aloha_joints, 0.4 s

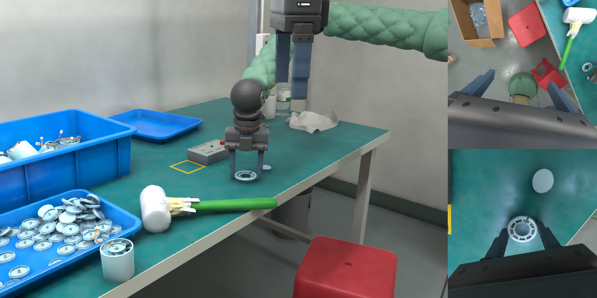R joints 101 52 -118 115 -92 69 -18, 692 -253 770, 0 0 -100, -98 17 0, 60. L joints 104 47 -84 113 105 -101 68, 681 169 1094, 0 0 -100, 0 -100 0, 110. Torso joints 556. Camera 811 760 1206, -6 -94 -34, -100 6 1
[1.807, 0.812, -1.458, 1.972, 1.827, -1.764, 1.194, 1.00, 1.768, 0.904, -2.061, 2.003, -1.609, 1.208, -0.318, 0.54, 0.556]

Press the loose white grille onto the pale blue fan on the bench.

[1.807, 0.812, -1.458, 1.971, 1.827, -1.764, 1.194, 1.00, 1.858, 0.874, -2.012, 1.996, -1.500, 1.293, -0.419, 0.44, 0.556]
